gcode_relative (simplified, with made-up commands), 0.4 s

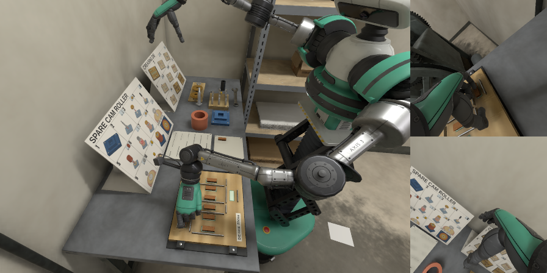R 655 -160 432, -3 1 -100, 100 0 -3, 96, tips 15 -12 123, 21 106 124, 4 106 125, -13 107 122, -28 104 102. L 558 329 29, -1 -9 -100, -8 -99 9, 30, tips 16 -15 107, 16 -78 107, 6 -43 74, -10 -40 66, -21 -39 59. Base. Camera 506 624 657, -1 -73 -68, -100 -1 3

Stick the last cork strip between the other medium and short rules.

T2 G91 G1 X-0.3 Y-0.1 Z10.5 A0.0 B0.0 C0.0 S30.2
